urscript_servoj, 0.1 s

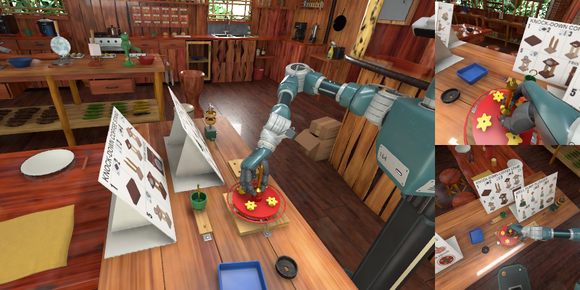R joints 97 47 -111 120 -116 33 -107, 472 20 93, -19 43 -88, 92 40 0, 19, tips 15 30 124, 24 63 125, 6 65 125, -10 40 61, -21 40 56. Torso joints 682. Base. Camera 587 576 593, 3 -85 -52, -100 -6 4
servoj([1.7003, 0.8257, -1.9328, 2.0950, -2.0221, 0.5681, -1.8737])
rq_move(205)
set_thumb([0.015, 0.030, 0.124])
set_index([0.024, 0.063, 0.125])
set_middle([0.006, 0.065, 0.125])
set_ring([-0.010, 0.040, 0.061])
set_little([-0.021, 0.040, 0.056])
set_torso([0.682])
set_base([0.000, 0.000, 0.0000])

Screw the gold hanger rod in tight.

servoj([1.5873, 0.8211, -1.8084, 2.2081, -2.3588, 0.8503, -1.4007])
rq_move(244)
set_thumb([0.018, 0.059, 0.112])
set_index([0.021, 0.048, 0.120])
set_middle([0.005, 0.049, 0.119])
set_ring([-0.010, 0.040, 0.058])
set_little([-0.021, 0.040, 0.054])
set_torso([0.680])
set_base([0.000, 0.000, -0.0003])
